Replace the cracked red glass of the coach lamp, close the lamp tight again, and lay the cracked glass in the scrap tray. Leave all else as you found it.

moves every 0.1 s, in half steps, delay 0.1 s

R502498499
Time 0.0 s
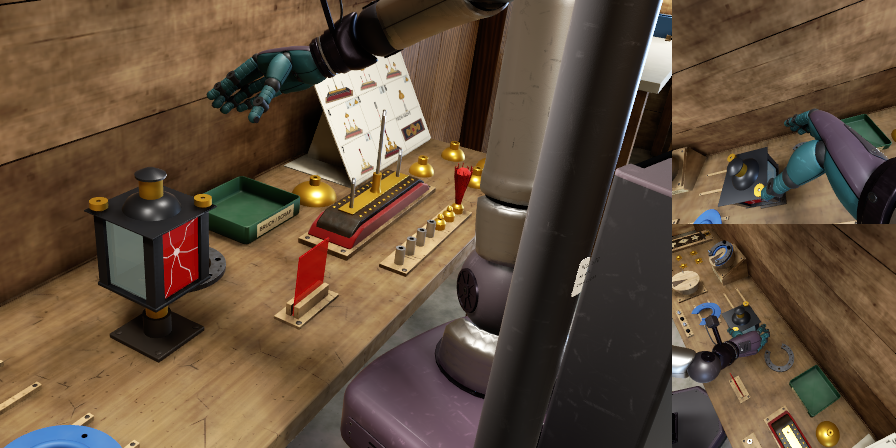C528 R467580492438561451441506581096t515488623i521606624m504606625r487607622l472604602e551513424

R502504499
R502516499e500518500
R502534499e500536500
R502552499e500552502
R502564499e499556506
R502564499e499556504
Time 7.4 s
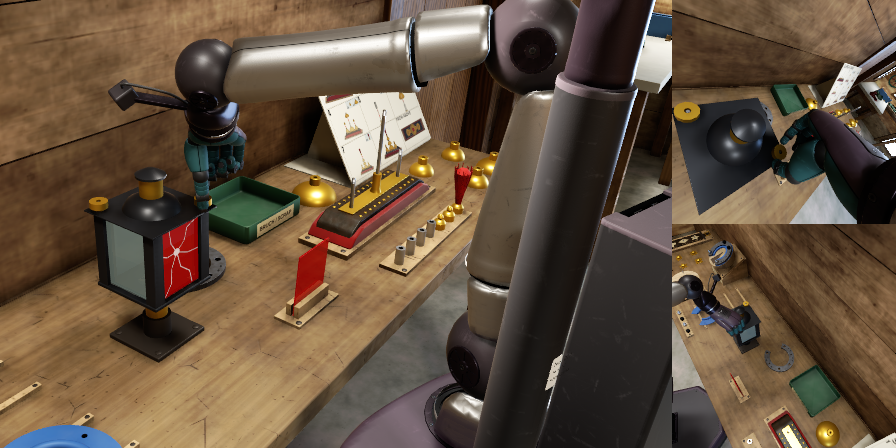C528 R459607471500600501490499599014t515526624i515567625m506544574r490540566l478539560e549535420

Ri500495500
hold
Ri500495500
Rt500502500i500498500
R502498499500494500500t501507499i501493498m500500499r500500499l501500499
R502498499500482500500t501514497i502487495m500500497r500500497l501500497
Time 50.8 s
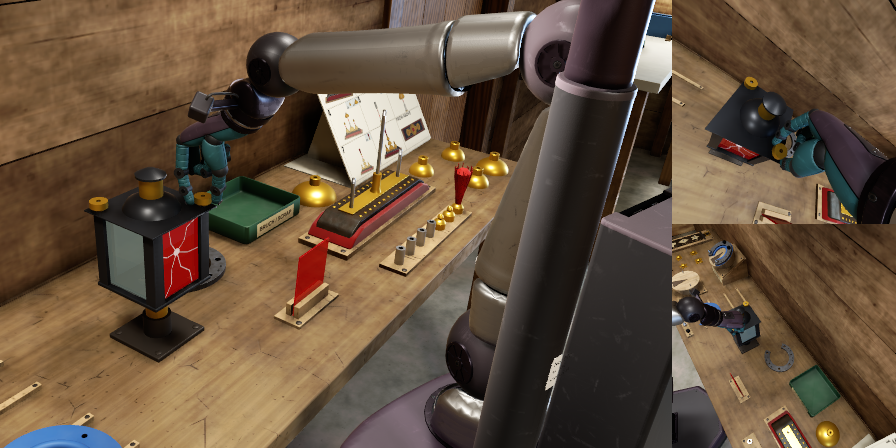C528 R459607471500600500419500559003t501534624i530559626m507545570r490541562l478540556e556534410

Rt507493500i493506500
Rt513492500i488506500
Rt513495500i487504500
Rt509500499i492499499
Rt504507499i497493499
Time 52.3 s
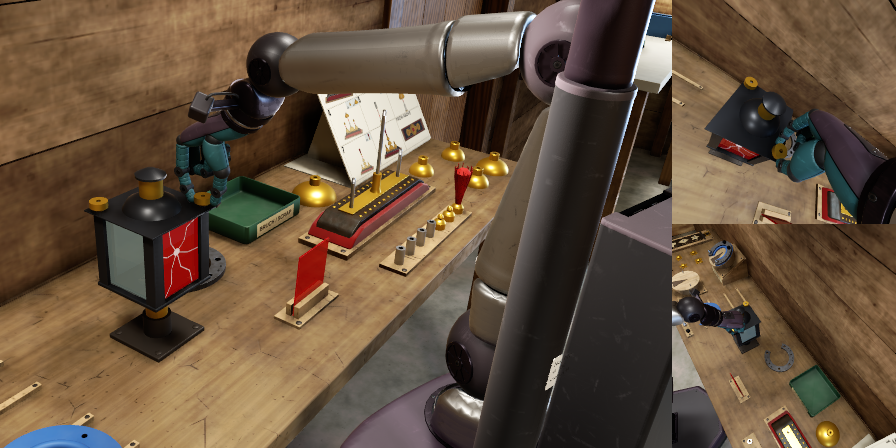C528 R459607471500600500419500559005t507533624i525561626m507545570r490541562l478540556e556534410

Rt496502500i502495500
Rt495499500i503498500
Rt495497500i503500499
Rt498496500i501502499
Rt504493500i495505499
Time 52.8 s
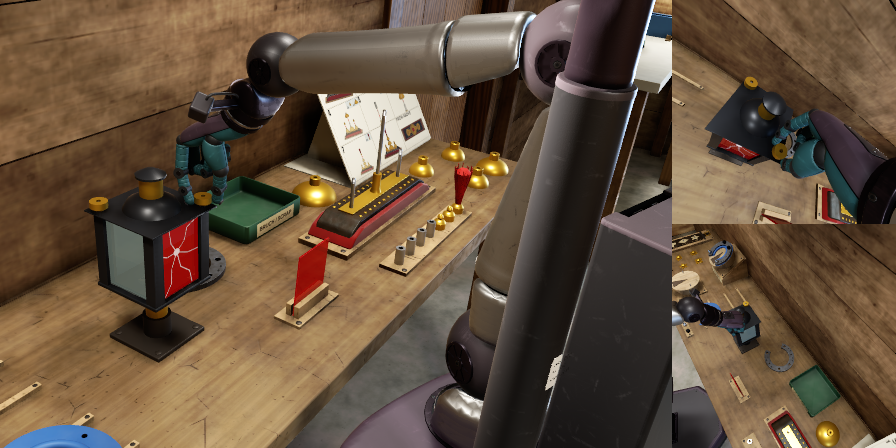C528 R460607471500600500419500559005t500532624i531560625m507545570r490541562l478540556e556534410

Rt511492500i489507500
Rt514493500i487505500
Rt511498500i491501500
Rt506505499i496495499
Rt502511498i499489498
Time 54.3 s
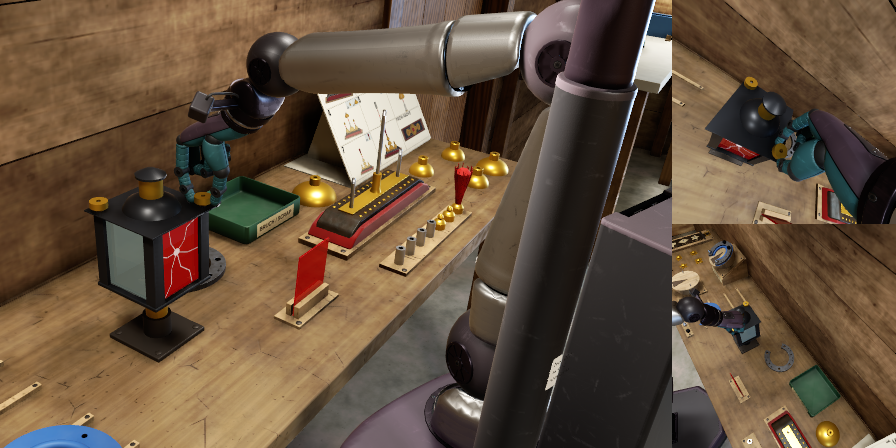C528 R459607471500600500419500559004t506533624i526561626m507545570r490541562l478540556e556534410

Rt496500500i502497499
Rt495497500i503500500
Rt496496500i502501500
Rt501494500i498504500
Rt508492500i492506500
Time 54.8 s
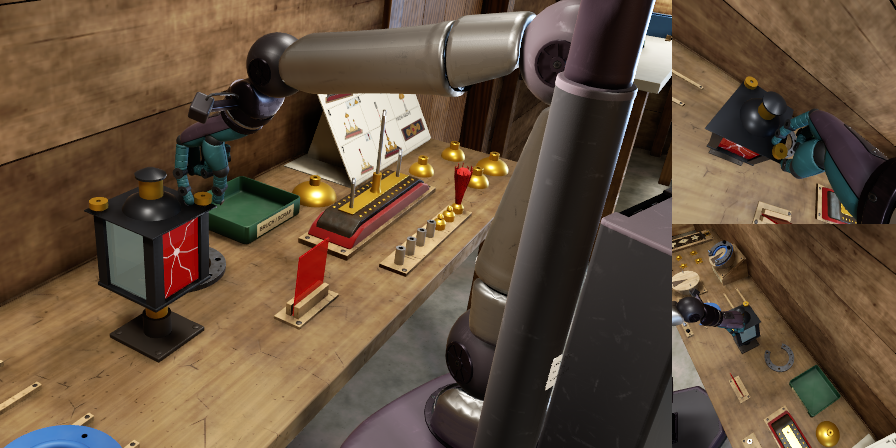C528 R460607471500600500419500559005t500532624i530560626m507545570r490541562l478540556e556534410

Rt513493500i487506500
Rt512496500i488503500
Rt508502499i493498499
Rt504508499i498491498
Rt502512498i501487497
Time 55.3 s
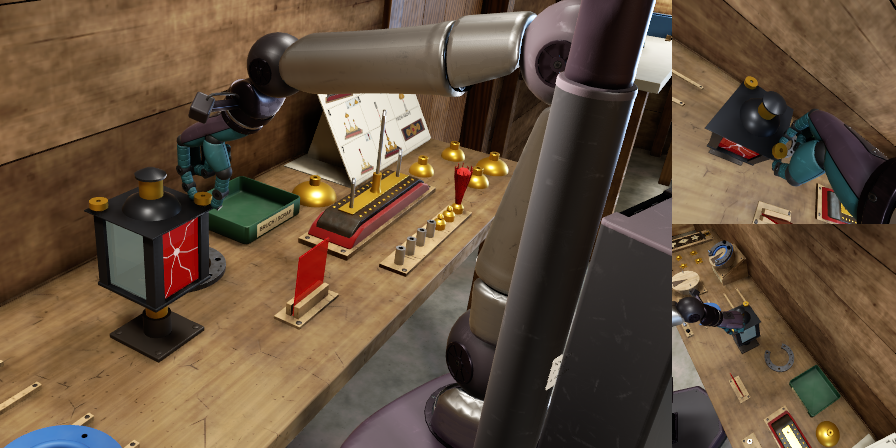C528 R460607471500600500419500559013t515527623i516565625m507545570r490541562l478540556e556534410

Rt499510498i502487497
Rt498510498
Rt498510498i503488497
Rt497511498i504488497
Rt496511498i504487497
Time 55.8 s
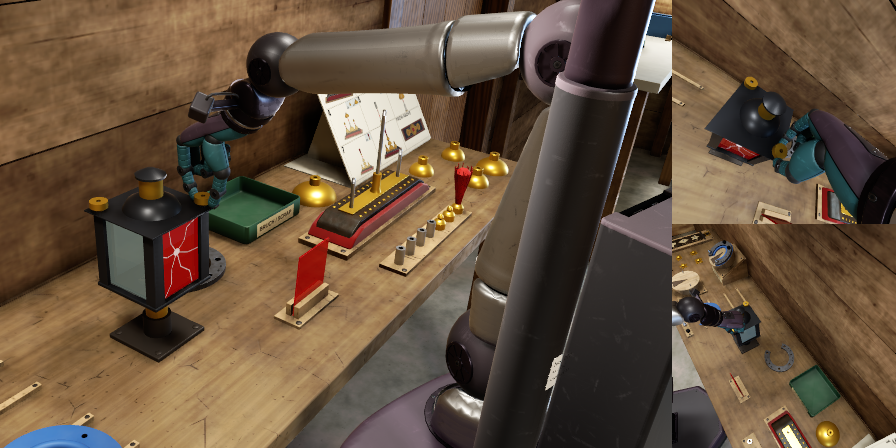C528 R459607471500600500419500559009t513530624i518563626m507545570r490541562l478540556e556534410

Rt496512497i504487496
Rt497513498i503486496
Ri501485496
Rt500512498i499486496
Rt496501500i502496499
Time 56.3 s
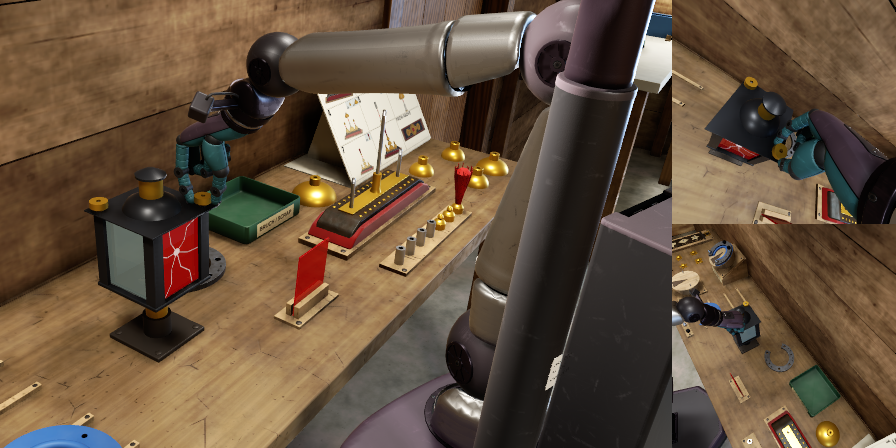C528 R459607471500600500419500559003t504535624i527560626m507545570r490541562l478540556e556534410

Rt495499500i504499499
Rt495497500i504500499
Rt499495500i500502500
Rt506493500i494505500
Rt512492500i488507500
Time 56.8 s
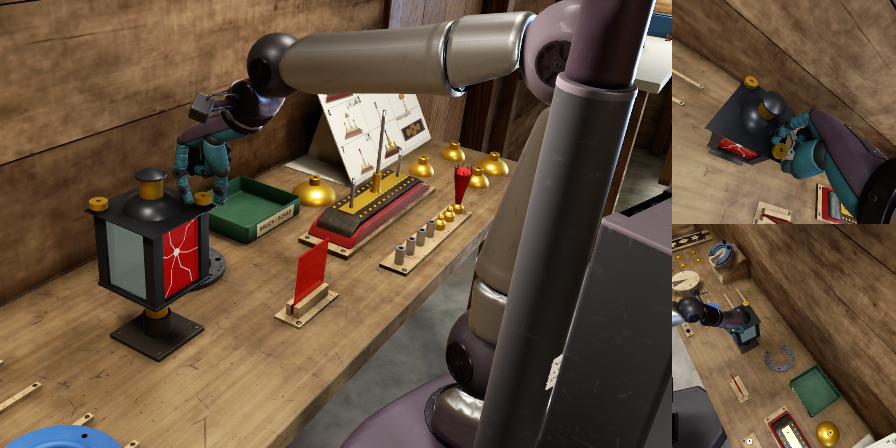C528 R460607471500600500419500559008t502530624i529562626m507545570r490541562l478540556e556534410

Rt514494500i487505500
Rt509499499i491500499
Rt505506499i496493499
Rt502512498i500488498
Rt501512498i501487498
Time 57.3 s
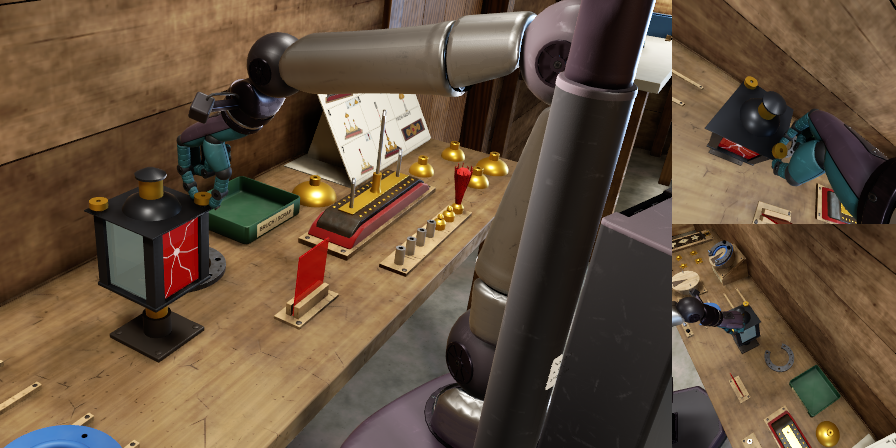C528 R459607471500600500419500559010t515529623i515564625m507545570r490541562l478540556e556534410

Rt498510498i502488497
Ri503488497
Rt497510498
Rt496511498i504488496
Rt496512498i504487496
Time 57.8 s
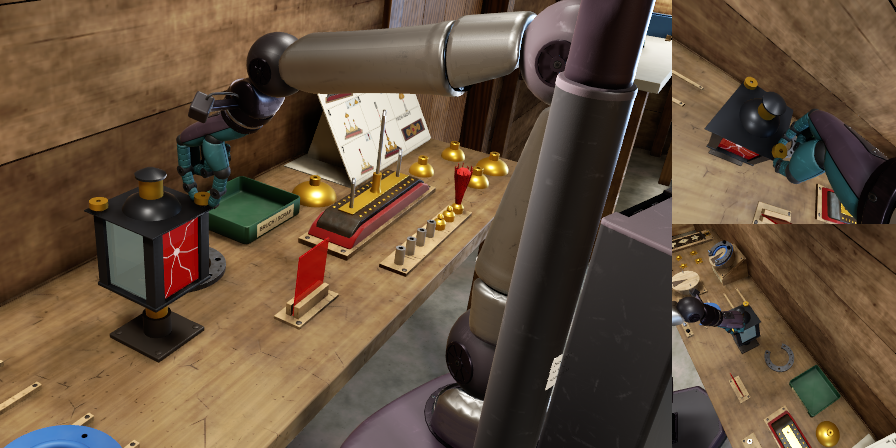C528 R459607471500600500419500559008t511530624i520563626m507545570r490541562l478540556e556534410

Rt496513498i504486496
Rt498513498i503486496
Rt500513498i501486496
Ri498486496
Rt496499500i502498500
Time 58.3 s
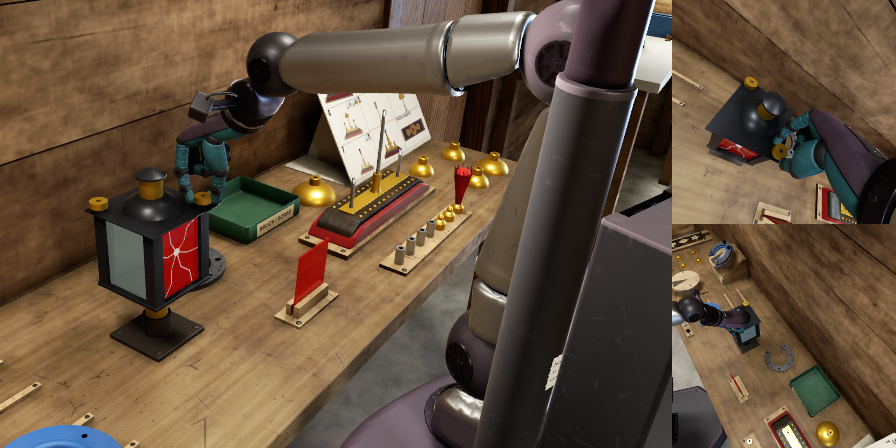C528 R459607471500600500419500559002t504535624i528559626m507545570r490541562l478540556e556534410

Rt494497500i503500500
Rt496495500i502501499
Rt502493500i497504499
Rt510492500i491507500
Rt514493500i487506500
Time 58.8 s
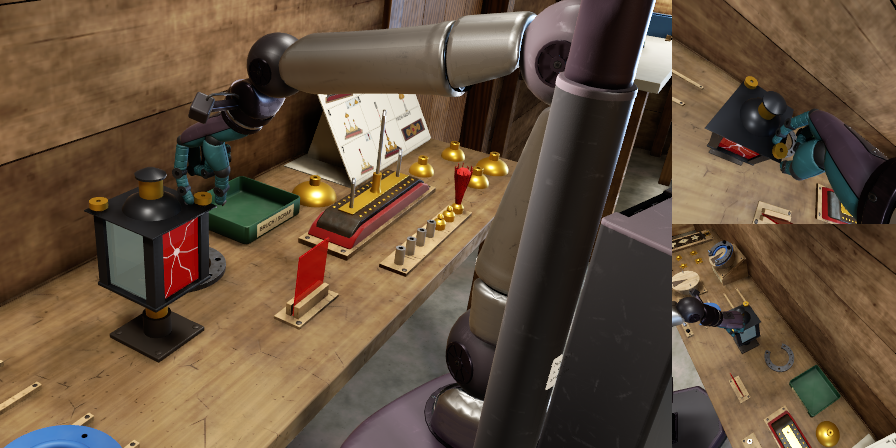C528 R460607471500600500419500559013t506527624i524565626m507545570r490541562l478540556e556534410

Rt512497500i489502500
Rt507503499i494496499
Rt503510498i499490498
Rt501513498i501487498
Rt498510498i501488497
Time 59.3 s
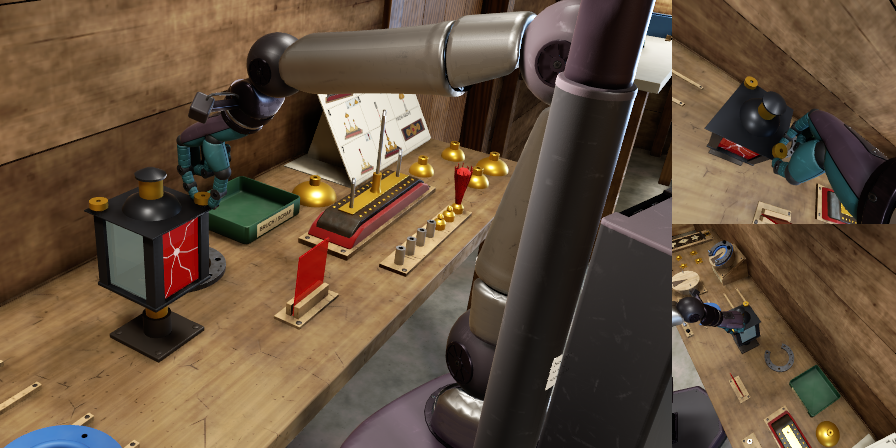C528 R459607471500600500419500559010t515529623i516563625m507545570r490541562l478540556e555534410

Rt498510498i502488497
Rt497510498i503488497
Rt497511498i504488497
Rt496512497i504487496
Rt496512498i504486496
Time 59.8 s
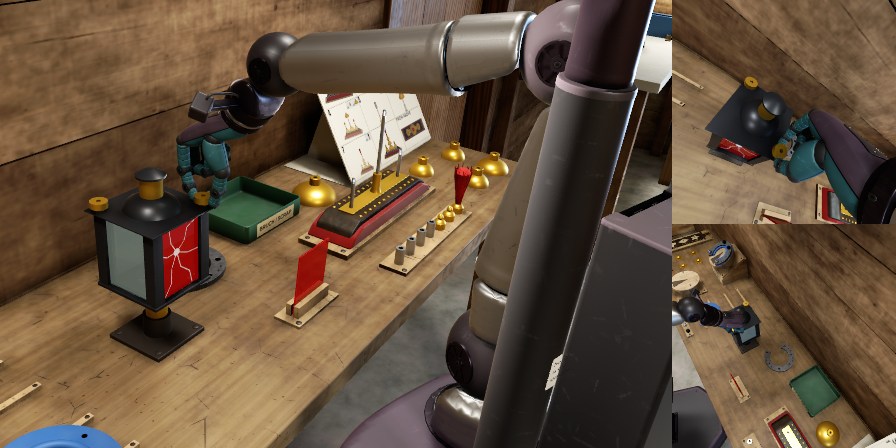C528 R459607471500600500419500559008t511531624i520563626m507545570r490541562l478540556e556534410

Rt497513498i503486496
Rt499513498i502485496
hold
Rt496501500i502496499
Rt495497500i503500499
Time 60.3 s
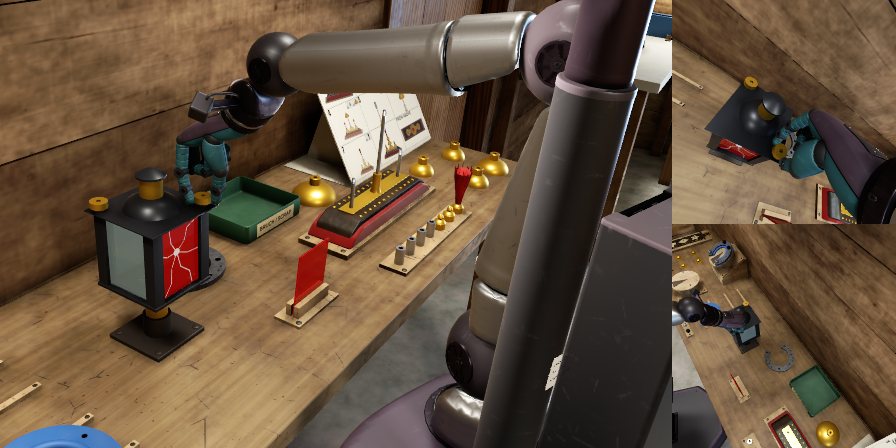C528 R459607471500600500420500559002t503535624i529559626m507545570r490541562l478540556e556534410

Rt495496500
Rt500494500i499503500
Rt507493500i493506500
Rt513493500i488507500
Rt513495500i487504500
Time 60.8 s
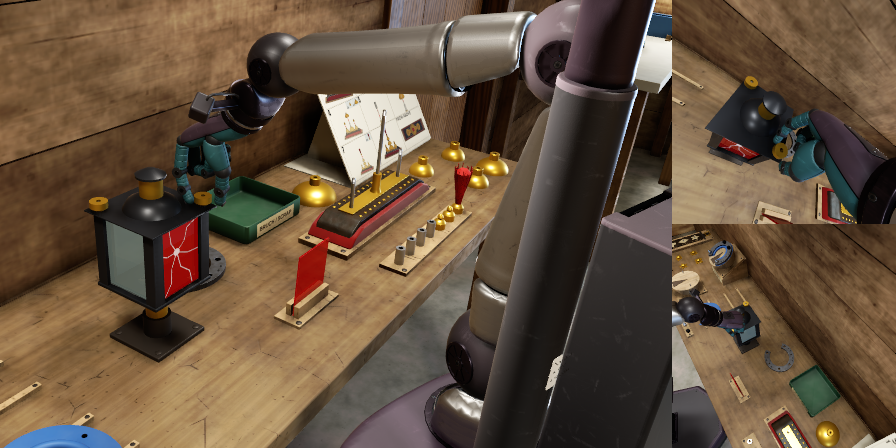C528 R460607471500600500419500559013t507527624i524565625m507545570r490541562l478540556e556534410

Rt509500499i492499499
Rt504507499i497492499
Rt502512498i501488498
Rt498511498i501487497
Rt498510498i502488497
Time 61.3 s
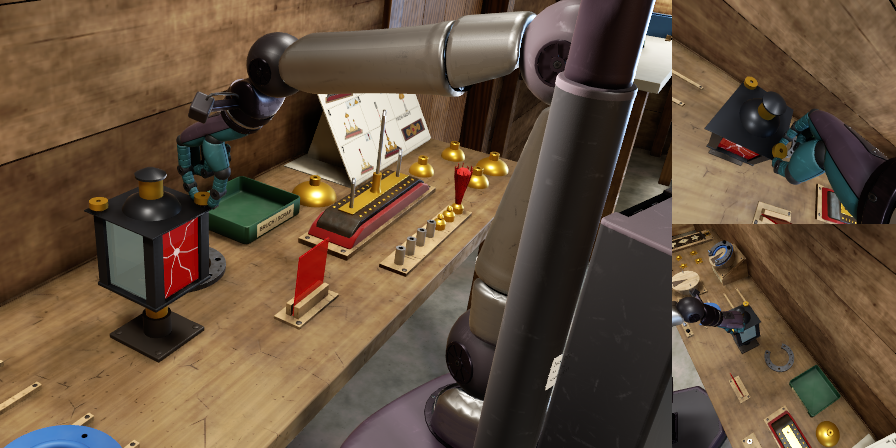C528 R459607471500600500419500559009t514530624i516563625m507545570r490541562l478540556e556534410

Rt498510498
Rt498510498i504488497
Rt496511498i504487497
Rt496512498i504487497
Rt497513498i503486496
Rt498513498i502486496
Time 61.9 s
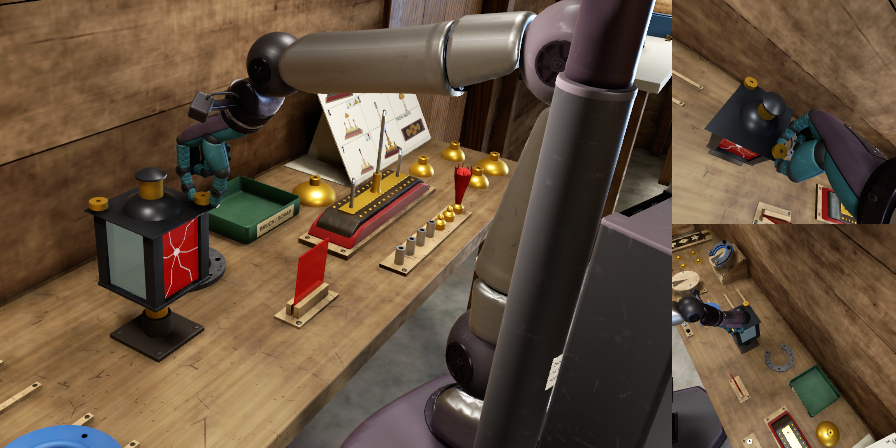C528 R459607471500600500419500559007t509531624i522562626m507545570r490541562l478540556e556534410

Ri500485496
Rt496502500i502495499
Rt495499500i503498499
Rt495497500i504500499
Rt498496500i501502499
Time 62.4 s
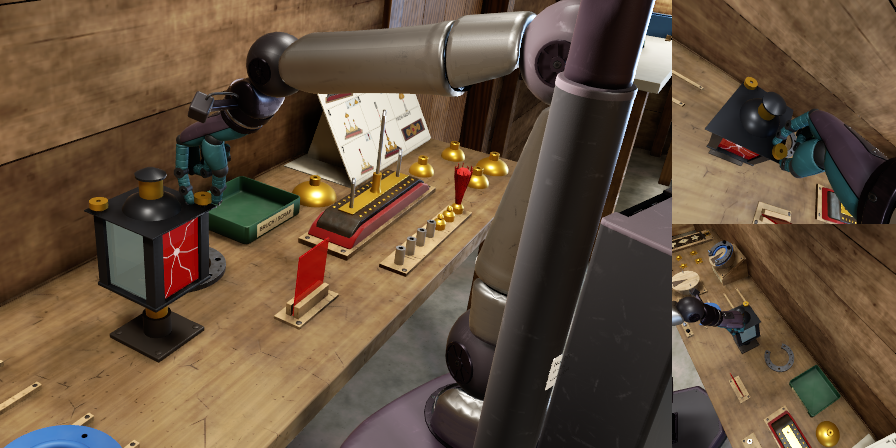C528 R459607471500600500419500559003t501534624i529559626m507545570r490541562l478540556e555534410

Rt504493500i495505500
Rt511492500i489507500
Rt514494500i487505500
Rt511498499i491501499
Rt506505499i496495499
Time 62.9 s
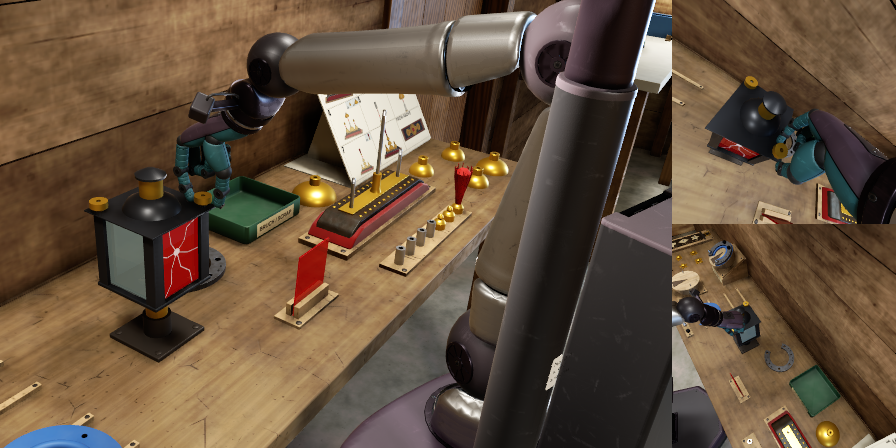C528 R460607471500600500419500559015t514525624i517566625m507545570r490541562l478540556e556534410

Rt502511498i499489498
Rt501512498i501487498
Rt498510498
hold
Rt497510498i503488497
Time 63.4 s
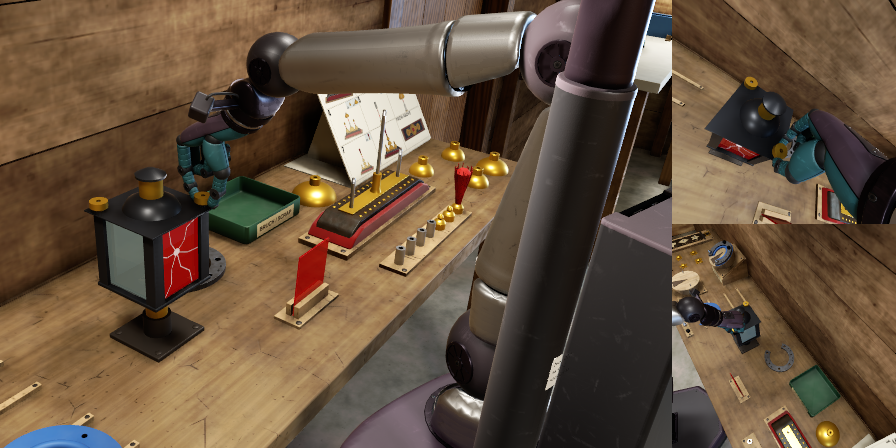C528 R459607471500600500419500559009t514530624i516563626m507545570r490541562l478540556e556534410

Rt496511498i504488497
Ri505487496
Rt496513498i504487496
Ri503486496
Rt499513498i501486496
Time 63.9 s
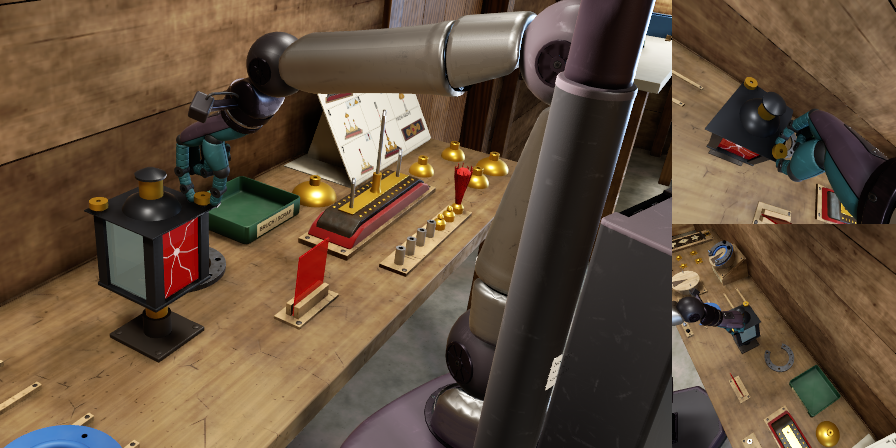C528 R459607471500600500419500559004t506533624i526560626m507545570r490541562l478540556e556534410

Ri499486496
Rt496500500i502497500
Rt495497500i503500500
Rt496496500i502502499
Rt501494500i498504499
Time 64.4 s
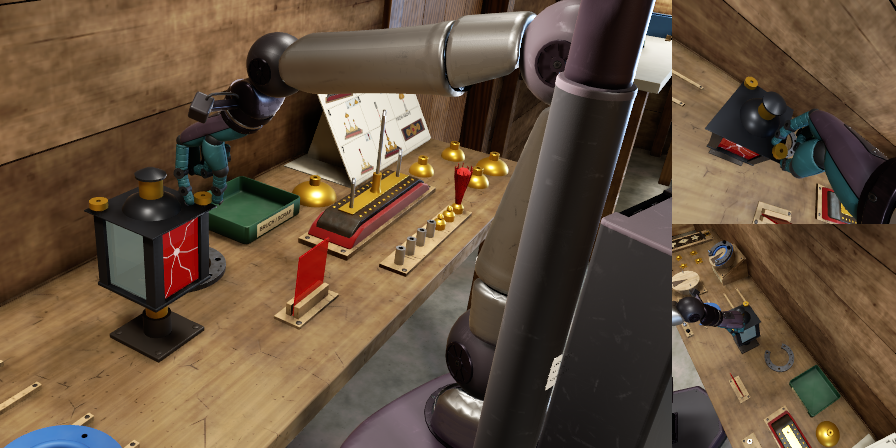C528 R460607471500600500419500559004t500533624i531559626m507545570r490541562l478540556e556534410

Rt508492500i491507500
Rt513493500i487506500
Rt512496500i488502500
Rt507502499i493497499
Rt504508499i498491499
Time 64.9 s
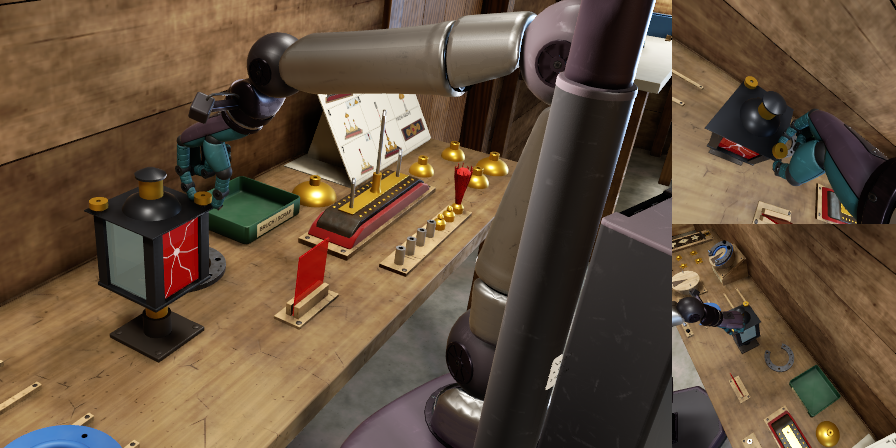C528 R460607471500600500419500559013t515527624i516565625m507545570r490541562l478540556e556534410

Rt502512498i501488498
Rt499511498i502487497
Rt498510498
Rt498510498i503488497
Rt498510498i504488497
Rt496511497i504487496
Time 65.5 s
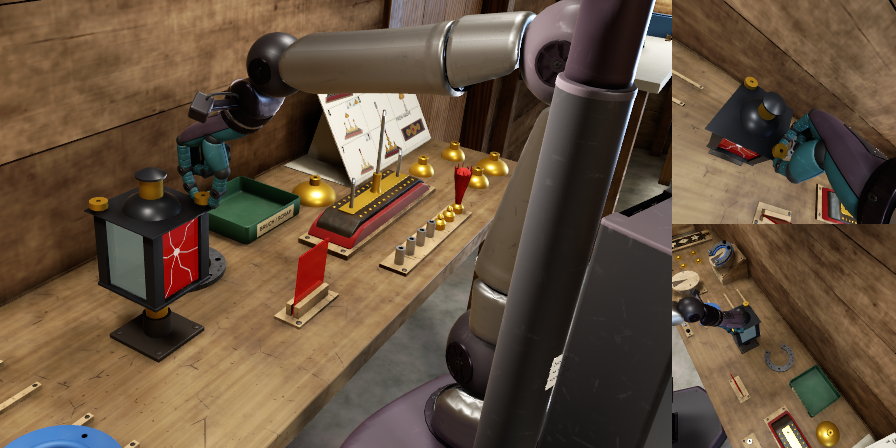C528 R459607471500600500419500559009t513530624i517563626m507545570r490541562l478540556e556534410

Rt497512498i504487496
Rt497513498i503486496
Rt498513498i501486496
Ri500486496
Rt496501500i502496499
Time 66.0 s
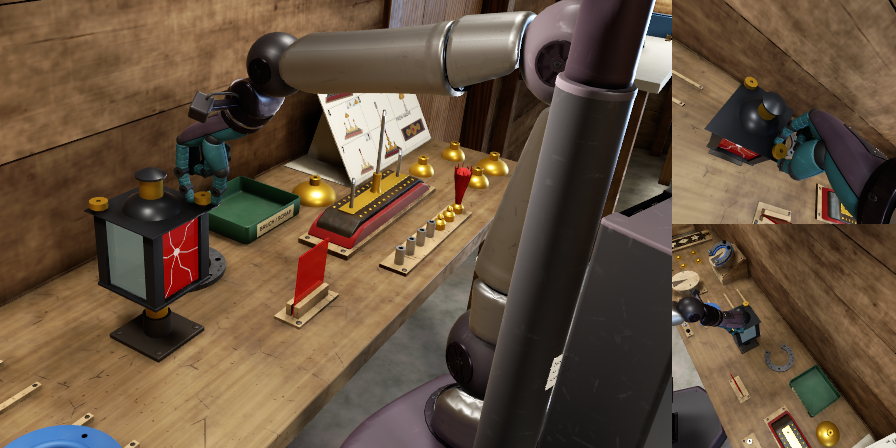C528 R459607471500600500419500559003t505535624i527560626m507545570r490541562l478540556e556534410

Rt495498500i503498499
Rt495497500i503500499
Rt499495500i500502500
Rt506493500i494506500
Rt512492500i488507500
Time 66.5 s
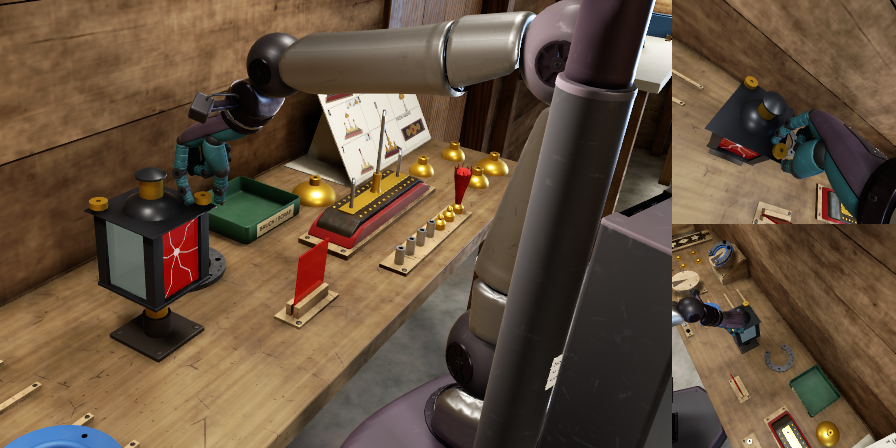C528 R460607471500600500419500559007t500531624i530561625m507545570r490541562l478540556e556534410

Rt514494500i487505500
Rt509499500i491500500
Rt505506499i497493499
Rt502512498i500488498
Rt501512498i501487498
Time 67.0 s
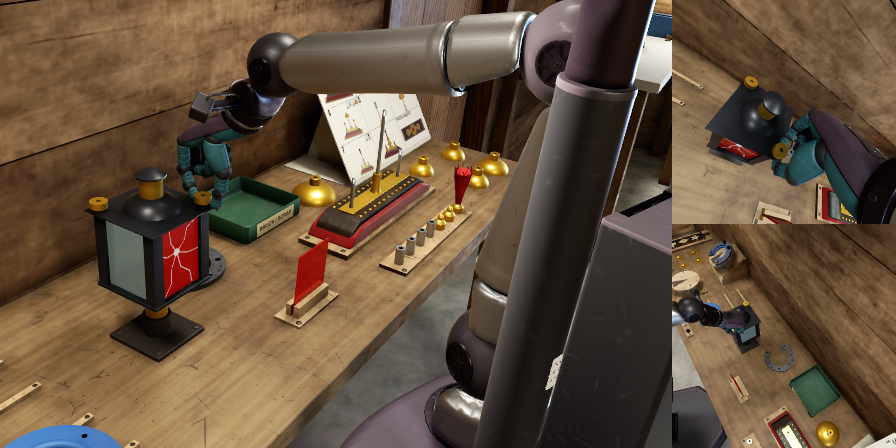C528 R459607471500600500419500559011t515528624i516564625m507545570r490541562l478540556e555534410

Rt498510498i501488497
Ri503488497
Rt497510497i504488496
Rt497511497i505488496
Rt496512498i504487496
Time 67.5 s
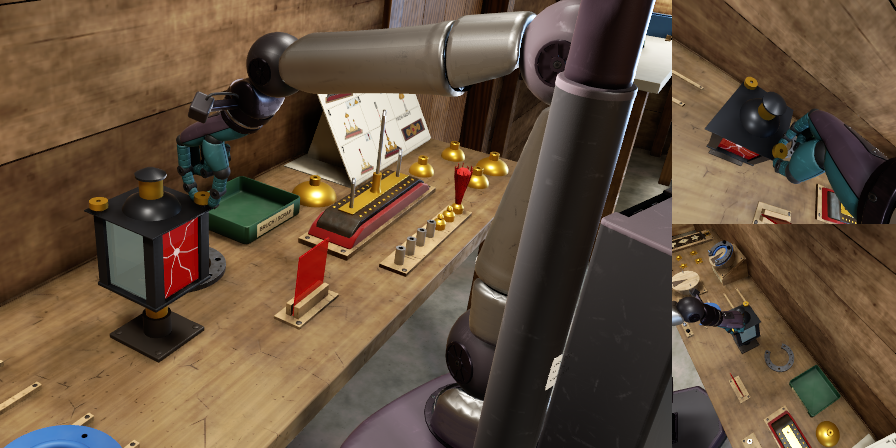C528 R459607471500600500419500559009t513530624i518563626m507545570r490541562l478540556e555534410

Rt497513498i503486496
Rt498513498
Rt500513498i500486496
hold
Rt503505500i500491498
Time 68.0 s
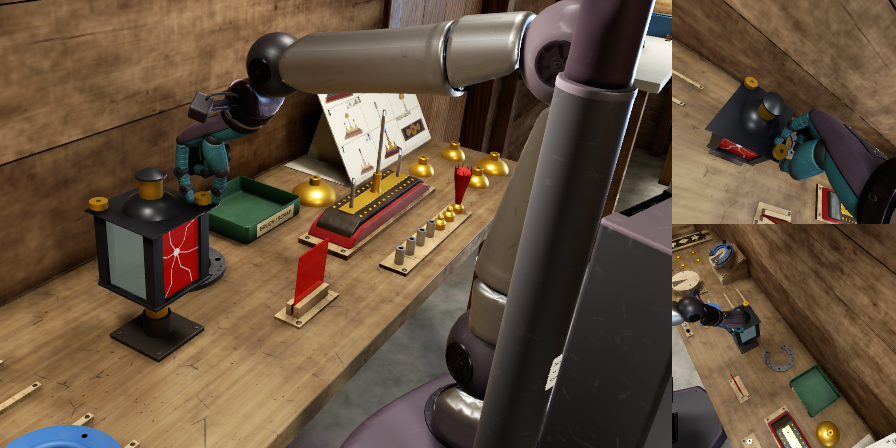C528 R459607471500600500419500559002t503535623i527560626m507545570r490541562l478540556e556534410

Rt499499501i502497499
Rt496496501i503501500
Rt498495500i500503499
Rt504492500i495505500
Rt511492500i489507500
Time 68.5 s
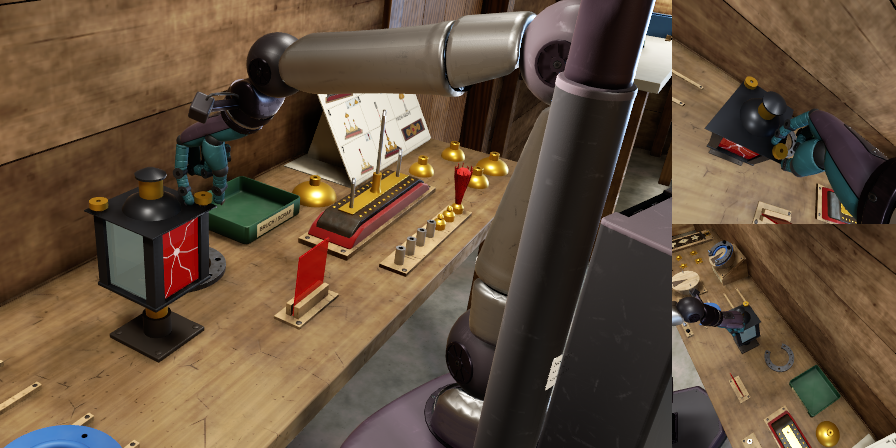C528 R460607471500600500419500559007t501531624i529562625m507545570r490541562l478540556e556534410

Rt514493500i487505500
Rt499501500i501499500
Rt502501500i499501500m500499503r500500502l500500501
Rt504500500i495502500m500499504r500499503l500500502
Rm500499504
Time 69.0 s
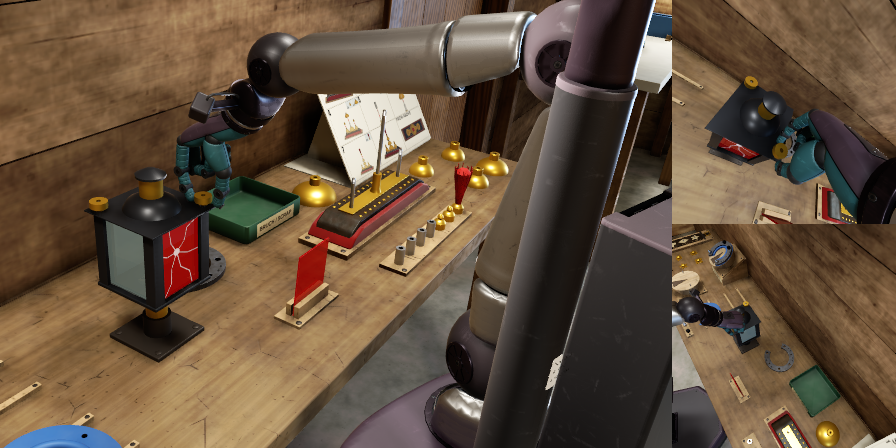C528 R460607471500600500419500559013t509527624i521566626m507544571r490540563l478540556e556534410

R502496500500502500500t504497500i497504500r500500502l500500502
R500492500500508502500i499502500
R500490498500526500500
R500492498500552500500t500499500l501499501
R502496499500574500500
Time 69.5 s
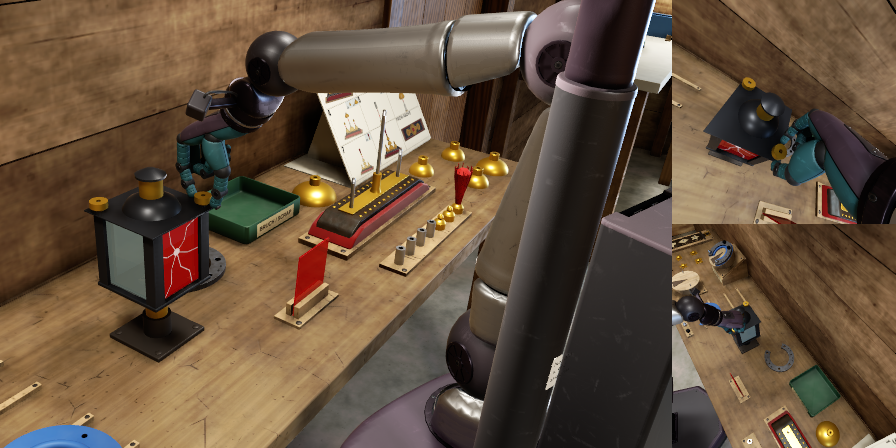C528 R459606471500600499427501568018t515524624i515570626m507543574r490540566l478540559e556534410

R502498499500590500500
R501498502502598500500
R501496504503578503500
hold
R501496502502520500500
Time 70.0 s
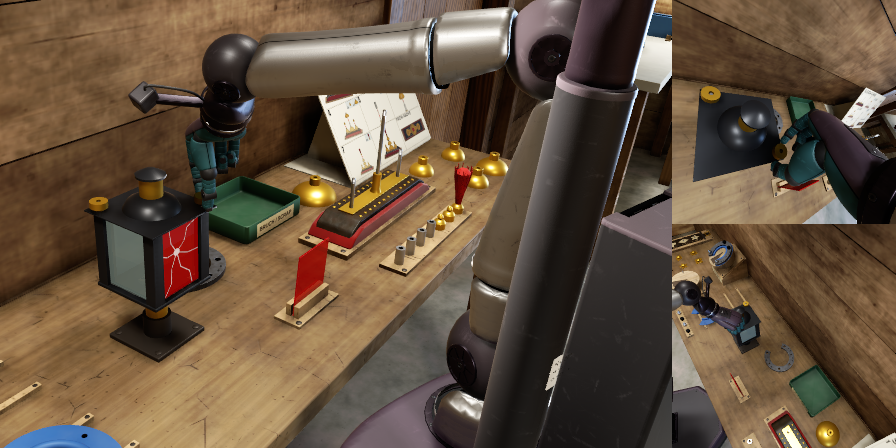C528 R459606471500600500471500596018t515524624i515570626m507543574r490540566l479539560e552534417

hold
R502498499500502500500
hold
hold
hold
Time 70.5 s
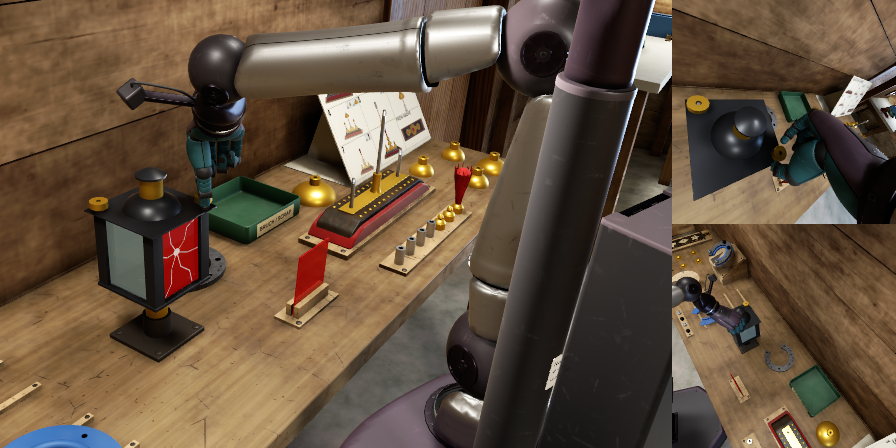C528 R459606471500600500476500597018t515524624i515570626m507543574r490540566l479539560e551534417

Rt500505500i500494500
hold
Rt500505500i500494500
Rt500502500i500493500
Rt500499500i500493500
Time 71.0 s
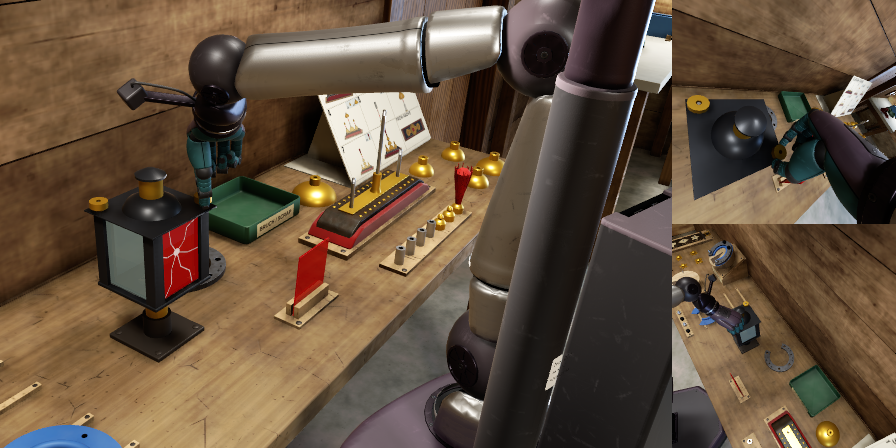C528 R459605471500600500476500597011t515527625i515564626m507543574r490540566l479539560e551534417

Rt501503499i501496498
R502500500t501510498i501493497m500500498r500500498l500500498
Rt501515496i502489495m500500497r500500497
R502500499500486500500t501515496i502488496m500500497l501500497
R502500499500454500500m500500497r500500497
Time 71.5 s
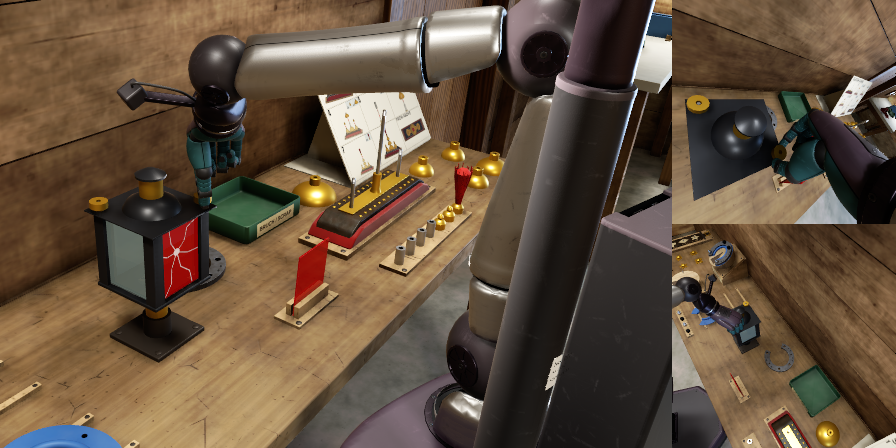C528 R459606471500600500475500597009t515529624i515562625m507544572r490540563l479539557e551534417

R502500499498424500500m500500497r500500497l501501498
R504498499498410500500i502487496m500500497r500500497l500500498
R502498500500408502500t501512497m500500497r500500497l500500498
R502498500501408502500
R500498500501406502500t496511497m500500497r500501497l500501498
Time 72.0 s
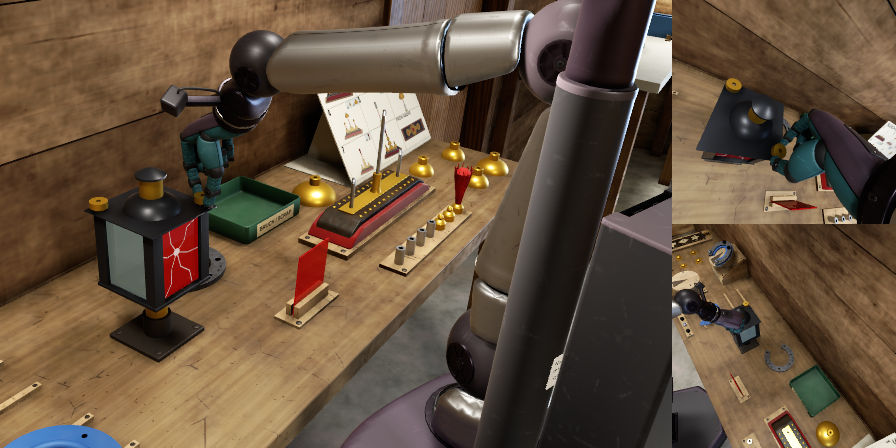C528 R460606471501600499427501569009t518530624i515564626m507544567r490540559l479540554e555534410

R499498498501406502500
R499498496501402502500m500500497l500501498
R500498498500394502500
R502498500500392502500t497510497m500501498r499501499l500501499
R502498500499418504500
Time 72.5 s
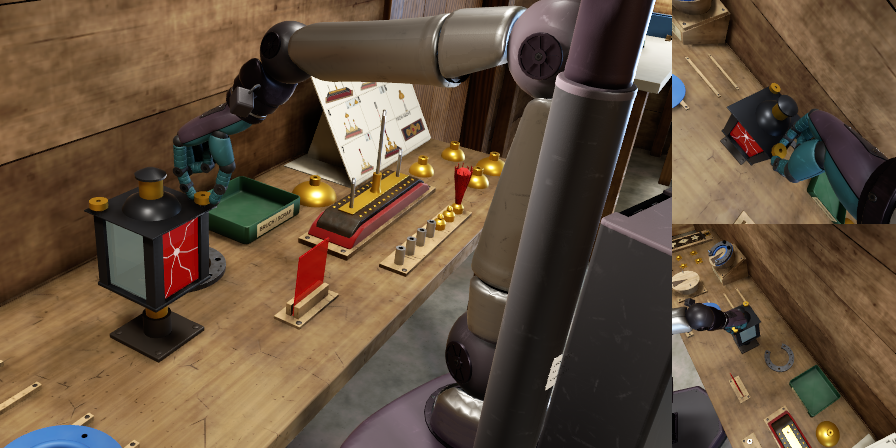C528 R459606471501600500400501507009t520530624i515564626m507544564r490541557l478541552e552534417

hold
R503496503t493511497i503484495r500502499
R503494503500494500500
Rt492511497
R503492505
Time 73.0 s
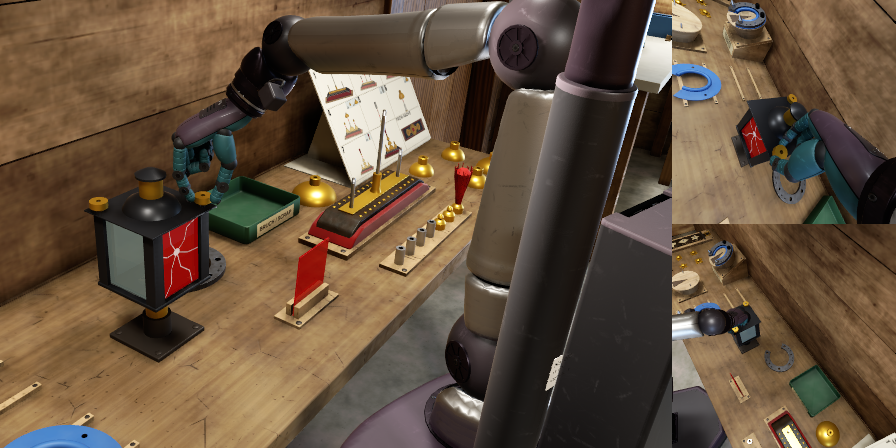C528 R459605470500600499401500486009t519530624i516563626m507545563r490543556l478542551e551535421

hold
hold
hold
hold
hold
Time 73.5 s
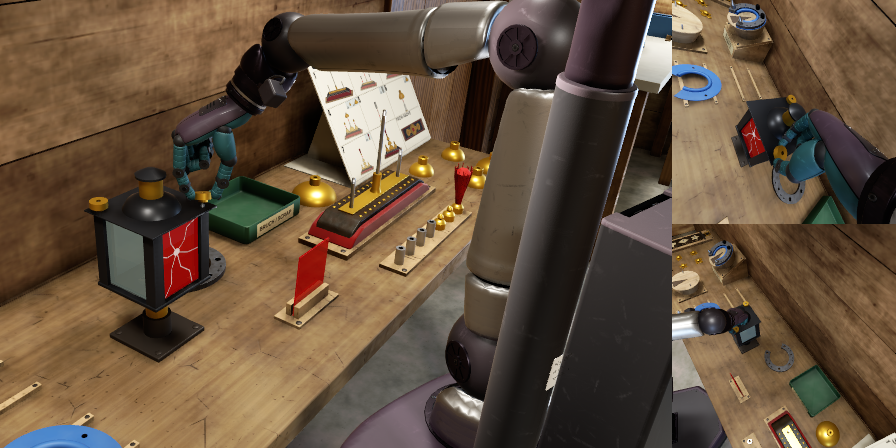C528 R459605471500600499401500486009t512529624i516562626m507545563r490543556l478542551e550535421

Rt502512497i502486496
hold
Ri501487496
R504502501502504500500t501506499i500494498
R506506501502510500500t499500500i499500500
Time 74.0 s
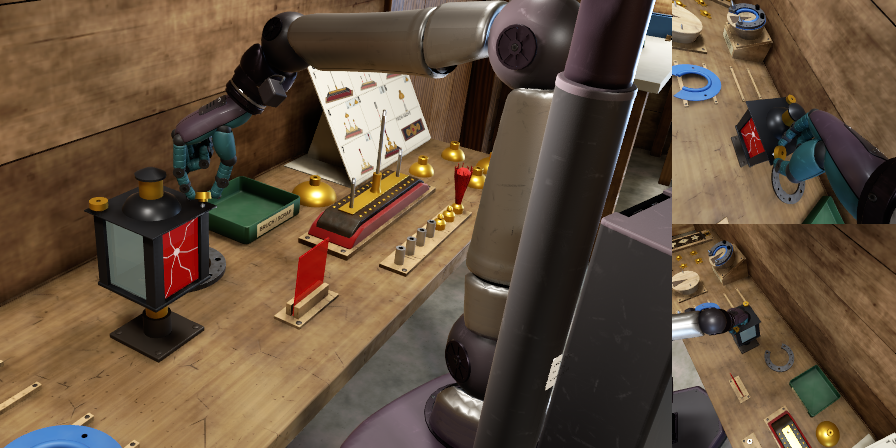C528 R459605471500600499401499486009t513529624i517562626m507545563r490543556l478542551e550535421

R506506501500536498500t499498500i500502500
R504506501500568498500t499496500i500504500
R504504501500592498500t500494499i500507499m500499503r500498502l500499502
R502500499502600500500t502496500i499506499m500499507r500499504l501498503
R502496499501598502500m499498507r500497504l501498506
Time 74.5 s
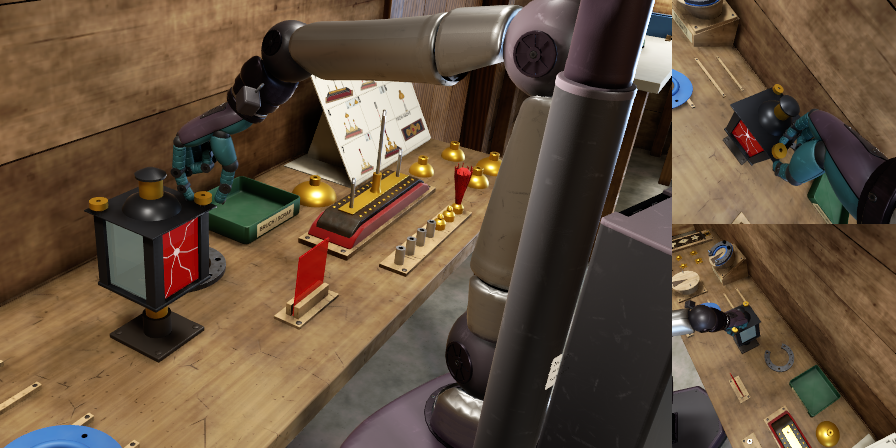C528 R460606471501600499405501530018t513523624i516570625m507544566r490542558l478541553e554534413

R500496500501594502500t502500500i499501500m499500506r500499505
R500496500501592502500m500500504r500500504l500500503
R500498500502592500500r500500504l500500502
R500498500502598500500m500500502r500500502l500500502
R501496502502604500500r500500502
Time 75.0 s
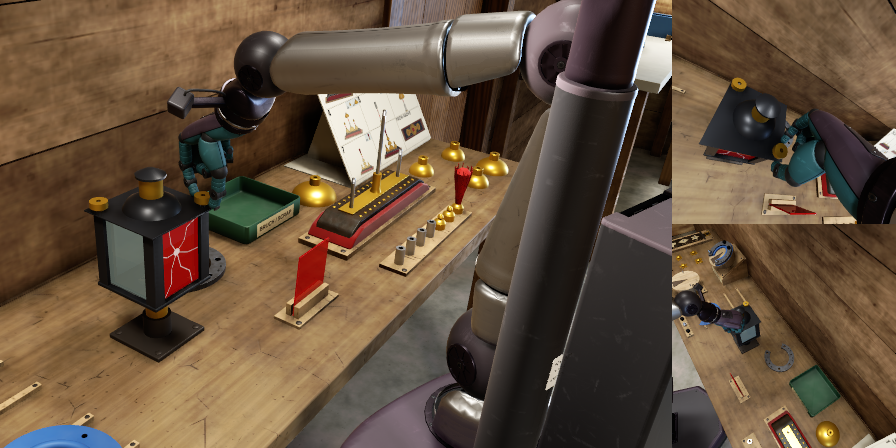C528 R460606470501600499448502585019t514523624i515571625m506543573r490540564l478539559e555534412

R499494504503584503500r500500502
R501494504503554503500
hold
hold
hold
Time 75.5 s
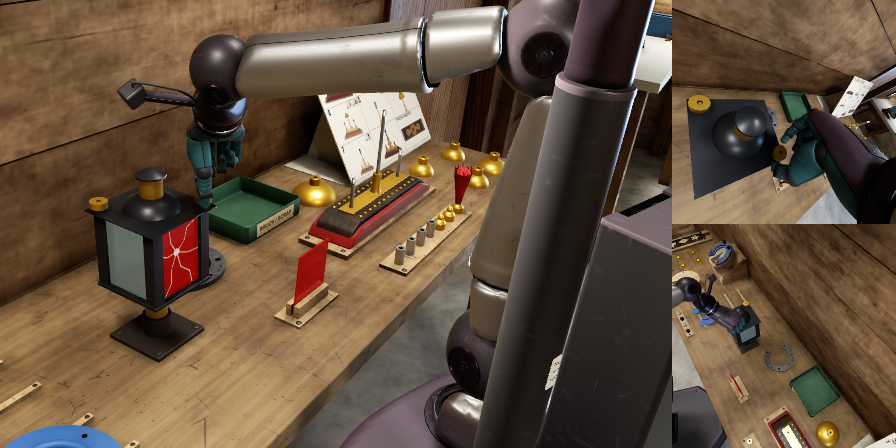C528 R459605471499600500476500597019t514523624i515571625m506543574r490540566l478539559e551534417

hold
Rt501504500i500496500
hold
Ri500496500
Rt500503500i500496500
Rt500498500i500496500
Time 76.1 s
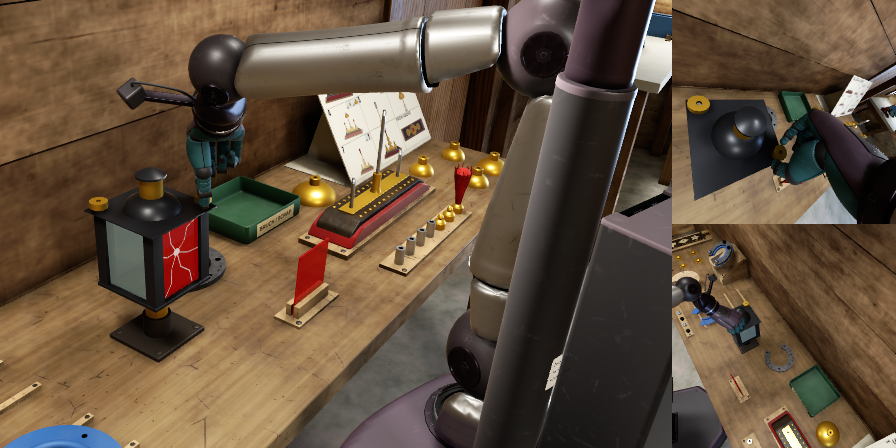C528 R459605471499600500476500597013t515527624i516567625m506543574r490540566l478539559e551534417

Rt500498500i500496500
Ri500495500
Ri500495500
Rt500503500i500497499
Rt501508498i501493497m500500498r500500498l501500498
Rt501513497i502489496m500500497r500500497
